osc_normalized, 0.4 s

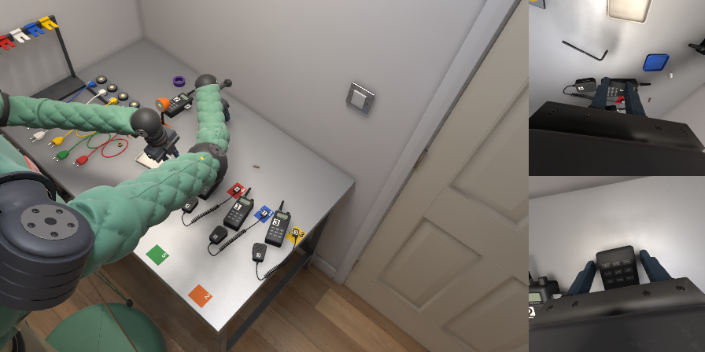R 905 270 23, 33 6 -94, 17 -99 0, 78. L 572 132 125, 26 -16 -95, 96 17 23, 27. Base. Camera 84 -633 1256, 47 36 -80, 69 -72 9

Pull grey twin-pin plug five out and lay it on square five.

[-0.003, -0.004, 0.093, 0.000, 0.000, 0.000, -0.41, -0.490, -0.346, -0.002, -0.155, 0.019, -0.014, 0.72, 0.000, 0.000, 0.000]
